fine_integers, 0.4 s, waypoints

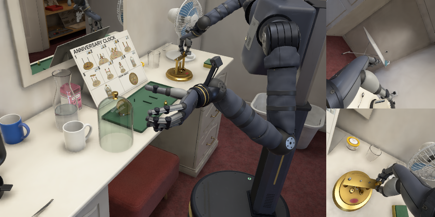R 372 -511 137, 0 0 -100, 73 -68 0, 10, tips 15 36 125, 24 61 126, 6 61 125, -10 40 66, -21 39 59. L 446 562 390, 97 20 12, 19 -98 10, 96, tips 15 12 123, 21 -106 124, 4 -106 125, -13 -107 122, -28 -104 102. Camera 373 1229 762, 5 -86 -51, -99 -9 5
37198,-51061,13655,28790,12532,54,997,1487,3614,12501,2420,6103,12566,619,6120,12513,-960,3999,6568,-2130,3902,5925,44633,56171,39011,-20106,-3168,-22911,9600,1503,1200,12308,2111,-10566,12423,397,-10620,12530,-1256,-10689,12154,-2815,-10437,10222

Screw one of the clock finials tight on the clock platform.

37440,-51086,13633,31381,440,39,0,1869,6292,11248,2098,4590,11973,520,4789,11892,-955,4031,6059,-2028,3954,5548,44711,56176,38980,-20116,-3168,-22901,9600,1501,1195,12310,2112,-10563,12425,397,-10616,12531,-1257,-10692,12153,-2816,-10435,10223
